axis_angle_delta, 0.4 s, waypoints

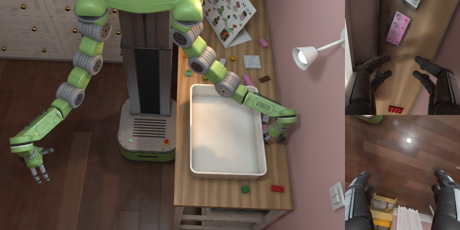R 587 -435 158, 0 0 -100, 94 35 0, 126, tips 18 -74 147, 18 74 147, -18 74 147, -18 -74 147. L 349 679 57, 0 0 -100, -18 98 0, 47, tips 18 32 147, 18 -32 147, -18 -31 147, -18 31 147. Base. Camera 1098 151 1648, -48 0 -88, -4 100 3

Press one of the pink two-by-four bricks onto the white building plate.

right position: 0.0 -0.1 0.0; rotation: 1.00 -0.09 -0.01 0.1; thumb: 0.0 0.0 0.0; index: 0.0 0.0 0.0; middle: 0.0 0.0 0.0; ring: 0.0 0.0 0.0
left position: -1.5 0.9 6.5; rotation: 0.01 -0.01 -1.00 11.1; gripper: 5.4; thumb: 0.0 0.5 0.0; index: 0.0 -0.5 0.0; middle: 0.0 -0.6 0.0; ring: 0.0 0.6 0.0
base: -0.1 -0.1 0.0
